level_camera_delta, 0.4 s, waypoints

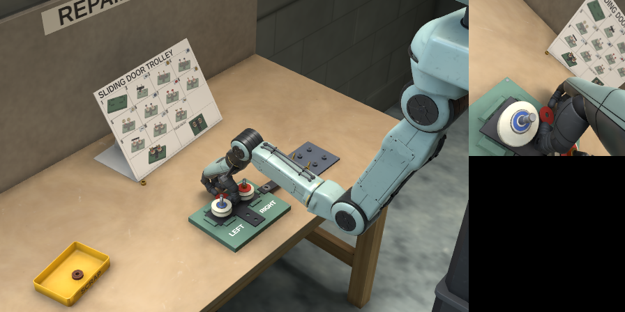R -16 1374 1549, 16 99 -3, -72 14 68, 22, tips 22 27 128, 23 84 130, 8 53 89, -13 49 79. Base. Camera 1390, 1 62 79, 100 -1 0

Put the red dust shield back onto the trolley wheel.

R500501500501500500496t501503499i501496499m500500496r500500496
